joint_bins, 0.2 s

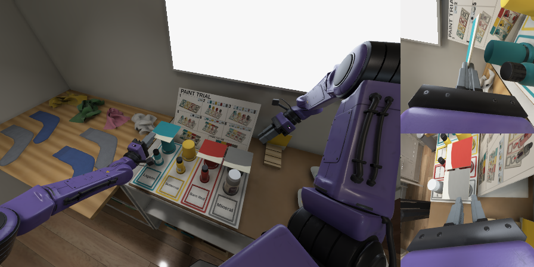R joints 149 32 -44 92 62 -89 86, 404 -495 196, 21 62 -75, 77 -58 -27, 22. L joints 89 11 50 69 -82 44 75, 677 -82 164, 63 -77 1, 2 0 -100, 2. Torso joints 766. Base. Camera 122 -39 685, 63 -33 -70, -47 -88 0

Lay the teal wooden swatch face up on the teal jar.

128 144 119 111 130 142 108 60 119 121 124 114 121 132 135 0 128 128 128 128
